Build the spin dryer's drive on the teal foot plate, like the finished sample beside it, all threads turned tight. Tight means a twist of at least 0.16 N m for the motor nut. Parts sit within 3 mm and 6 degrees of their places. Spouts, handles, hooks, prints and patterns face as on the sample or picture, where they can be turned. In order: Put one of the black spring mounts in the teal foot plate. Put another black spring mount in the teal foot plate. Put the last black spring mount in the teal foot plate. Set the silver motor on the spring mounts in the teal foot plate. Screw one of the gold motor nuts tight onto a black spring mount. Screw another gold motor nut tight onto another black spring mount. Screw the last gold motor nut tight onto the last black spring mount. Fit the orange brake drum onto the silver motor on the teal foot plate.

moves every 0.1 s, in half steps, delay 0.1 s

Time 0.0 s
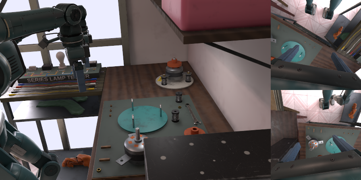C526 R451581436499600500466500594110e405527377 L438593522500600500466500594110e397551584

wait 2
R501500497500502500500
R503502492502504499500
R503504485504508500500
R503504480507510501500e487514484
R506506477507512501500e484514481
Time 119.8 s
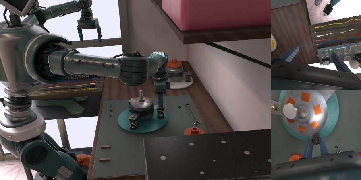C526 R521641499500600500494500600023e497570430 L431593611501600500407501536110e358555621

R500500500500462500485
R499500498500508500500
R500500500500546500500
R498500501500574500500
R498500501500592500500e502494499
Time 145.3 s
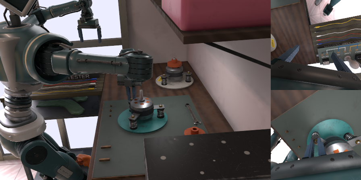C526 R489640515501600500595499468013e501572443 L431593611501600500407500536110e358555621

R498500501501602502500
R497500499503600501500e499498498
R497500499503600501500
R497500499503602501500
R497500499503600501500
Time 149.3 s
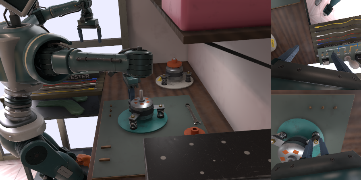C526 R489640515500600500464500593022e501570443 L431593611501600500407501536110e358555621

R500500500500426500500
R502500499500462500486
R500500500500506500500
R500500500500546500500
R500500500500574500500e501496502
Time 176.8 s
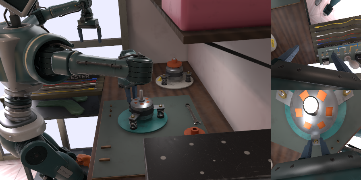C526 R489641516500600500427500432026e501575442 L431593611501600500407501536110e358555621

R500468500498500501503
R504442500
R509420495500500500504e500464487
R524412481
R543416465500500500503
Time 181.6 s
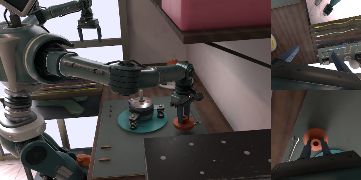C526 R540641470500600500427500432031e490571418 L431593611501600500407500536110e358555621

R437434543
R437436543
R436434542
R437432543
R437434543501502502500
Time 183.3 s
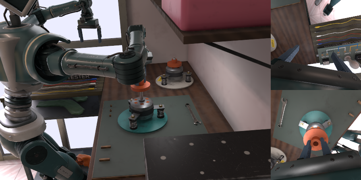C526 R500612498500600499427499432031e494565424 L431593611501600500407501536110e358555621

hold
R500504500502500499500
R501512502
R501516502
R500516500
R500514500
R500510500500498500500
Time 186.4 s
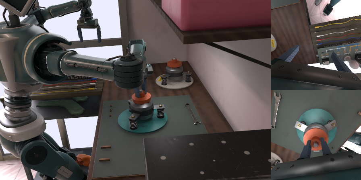C526 R500626498501600500427501431031e494569423 L431593611501600500407501537110e358555621

R499540498
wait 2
R499528498
R499518498
R499506498
R499498498
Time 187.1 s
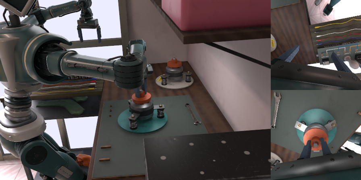C526 R500626498501600500427501431031e494569423 L431593611501600500407501536110e358555621

R500494500
hold
hold
hold
R500498500500500500522
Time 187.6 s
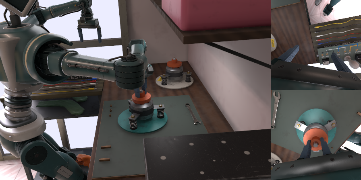C526 R500626498500600500427500431031e494569423 L431593611501600500407500536110e358555621

R500500500
hold
hold
hold
hold
R499488498500500500503
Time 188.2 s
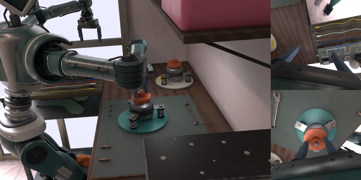C526 R500626498500600500427500431053e494569423 L431593611501600500407501537110e358555621

R497472499500500500519
R491450500
R479434499500500500538
R459434499
R445448499498502501531
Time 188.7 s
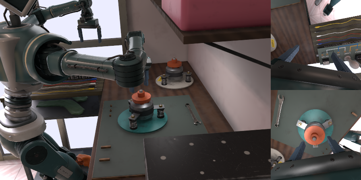C526 R498616498500600500427501431080e493567423 L431593611501600500407501536110e358555621

R454468499
R470484498501500502500e498490501
R484494499e498492496
hold
hold
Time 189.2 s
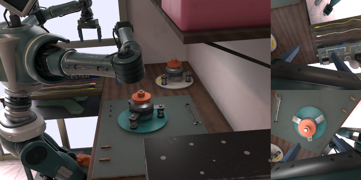C526 R487607497500600500427500432110e494564424 L431593611501600500407500536110e358555621

hold
hold
hold
hold
hold
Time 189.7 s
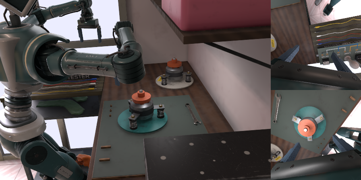C526 R487607497500600500427500432110e494564424 L431593611501600500407501537110e358555621

hold
hold
hold
hold
hold
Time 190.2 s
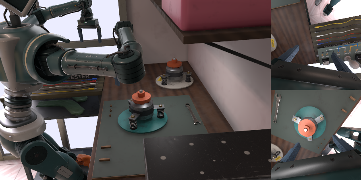C526 R487607497500600500427500432110e494564424 L431593611501600500407501537110e358555621

done
